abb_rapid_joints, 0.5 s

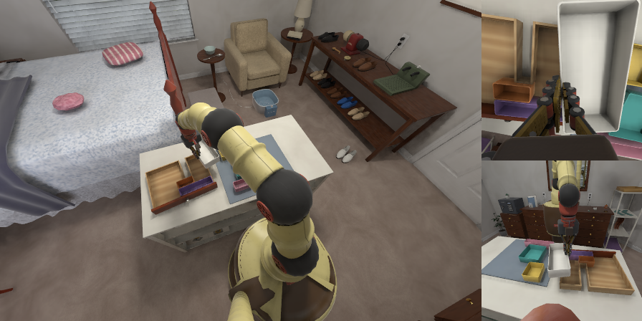R joints -14 26 50 53 -1 50 1, 692 166 180, 1 0 -100, 23 -97 1, 2. Torso joints 406. Camera 44 164 1029, 50 -22 -84, -39 -92 0
MoveAbsJ [-14.3,26.5,50.4,52.5,-0.6,49.5,1.4], vmax, fine, tool0;
g_MoveTo 2.5;
Set_torso [406.0];

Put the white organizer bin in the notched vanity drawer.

MoveAbsJ [-19.1,33.0,48.6,48.7,-0.3,48.7,15.4], vmax, fine, tool0;
g_MoveTo 0.0;
